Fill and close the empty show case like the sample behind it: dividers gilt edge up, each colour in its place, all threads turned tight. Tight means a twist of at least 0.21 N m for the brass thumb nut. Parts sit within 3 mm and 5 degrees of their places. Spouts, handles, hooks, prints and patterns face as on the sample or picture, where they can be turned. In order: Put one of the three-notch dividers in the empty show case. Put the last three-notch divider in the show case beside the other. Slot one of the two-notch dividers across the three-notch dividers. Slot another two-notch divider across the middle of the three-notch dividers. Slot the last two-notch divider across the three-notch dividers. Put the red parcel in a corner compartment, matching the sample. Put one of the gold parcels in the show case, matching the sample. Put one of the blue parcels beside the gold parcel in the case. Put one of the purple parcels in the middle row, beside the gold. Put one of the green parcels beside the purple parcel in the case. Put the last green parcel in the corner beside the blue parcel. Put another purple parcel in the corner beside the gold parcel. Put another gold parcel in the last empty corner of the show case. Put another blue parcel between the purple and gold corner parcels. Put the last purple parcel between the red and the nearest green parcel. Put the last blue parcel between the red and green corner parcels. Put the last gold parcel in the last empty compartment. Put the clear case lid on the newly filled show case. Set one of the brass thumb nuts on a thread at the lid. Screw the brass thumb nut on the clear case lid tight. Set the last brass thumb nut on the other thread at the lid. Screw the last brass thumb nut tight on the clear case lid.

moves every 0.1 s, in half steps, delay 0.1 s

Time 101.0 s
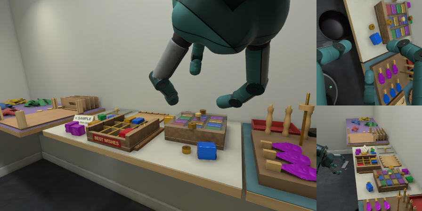C512 R518504309501570571592472526066t500458652i535520652m464521652e542511233

R502500501 B500500439
B500500433
B499500429
B499500426
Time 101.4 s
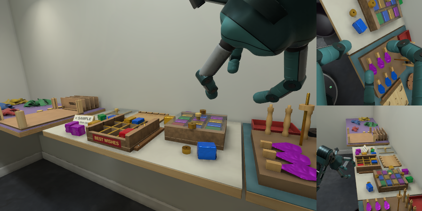C512 R539505317514571569596472508066t500458652i535520652m464521652e548511238

B500500422
B500500419
R500500500 B500500418
B500500417
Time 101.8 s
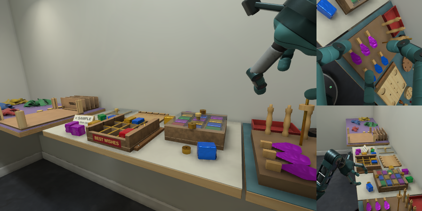C512 R565505320530571564595472485066t500458652i535520652m464521652e556511241

B500500416
B499500416
B499500417
B500500418
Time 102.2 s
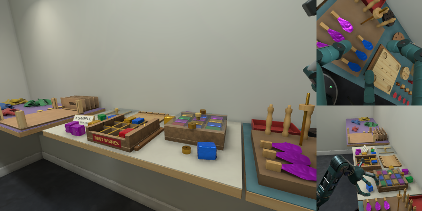C512 R594505316545571554588472462066t500458652i535520652m464521652e565511242

B500500420
B500500424
B499500427
B500500431
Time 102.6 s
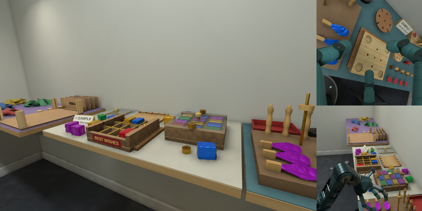C512 R622505305558571541575472440066t500458652i535520652m464521652e573511242

B500500437
B500500442
B499500448
B500500454
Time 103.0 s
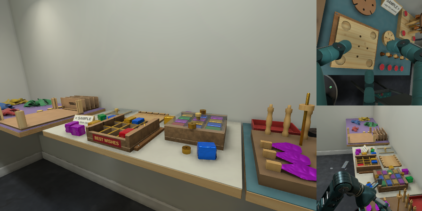C512 R637505295564571531565472429066t500458652i535520652m464521652e579511240

B500500460
R499500502 B500500467
B500500475
B500500482
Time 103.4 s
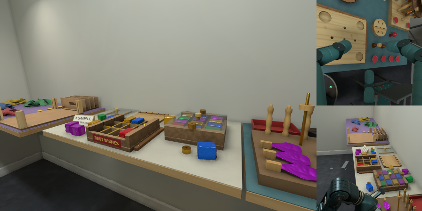C512 R647505286567571523556472422066t500458652i535520652m464521652e582511239

R497500500 B500500489
B501500496
B507500498
B518500497
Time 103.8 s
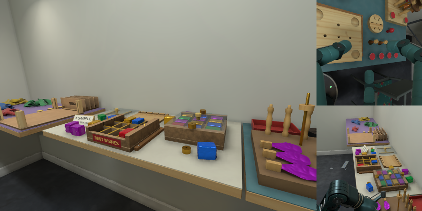C512 R648504285568571521554473420066t500458652i535520652m464521652e583511239

B531500495
B542500493
B551499490
B558499488
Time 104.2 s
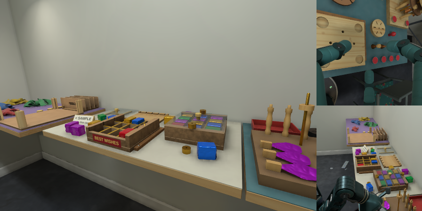C512 R646504297568570520552473419066t500458652i535520652m464521652e579511255

B562499489
B564499489
B565499487
B563499487
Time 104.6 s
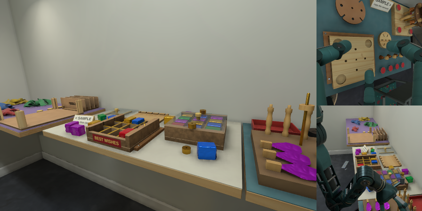C512 R643505323569570517549472417066t500458652i535520652m464521652e575511282

B558499488
B552500490
B543500492
B533500492
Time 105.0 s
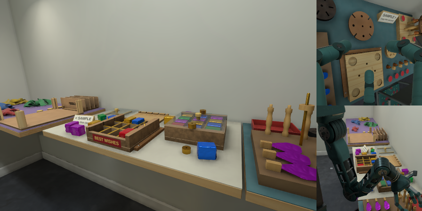C512 R641505342569571515546472416066t500458652i535520652m464521652e572511304

B521500494
B510500497
hold
hold
